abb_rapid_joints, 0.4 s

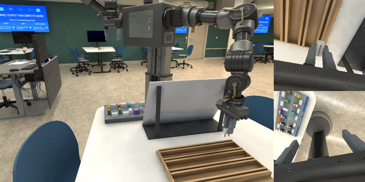R joints 119 14 -80 143 -76 30 -135, 300 -99 455, 0 0 -100, 0 -100 0, 110. L joints 78 77 -124 76 -45 8 -122, 345 675 97, 1 -1 -100, -57 -82 0, 16. Torso joints 835. Base. Camera 1064 794 479, -71 -63 -32, -66 75 0
T_ROB_R: MoveAbsJ [118.8,14.3,-80.1,143.4,-75.6,29.6,-134.5], vmax, fine, tool0;
T_ROB_R: g_MoveTo 110.0;
T_ROB_L: MoveAbsJ [78.2,76.7,-123.8,75.7,-44.8,7.8,-121.6], vmax, fine, tool0;
T_ROB_L: g_MoveTo 16.0;
Set_torso [835.2];
Set_base [0.0,0.0,0.0];

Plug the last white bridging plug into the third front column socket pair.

T_ROB_R: MoveAbsJ [118.8,14.3,-80.0,143.5,-75.6,29.7,-134.4], vmax, fine, tool0;
T_ROB_L: MoveAbsJ [89.0,75.2,-116.9,79.8,-61.6,5.7,-108.5], vmax, fine, tool0;
T_ROB_L: g_MoveTo 0.0;
Set_base [0.1,0.0,0.0];
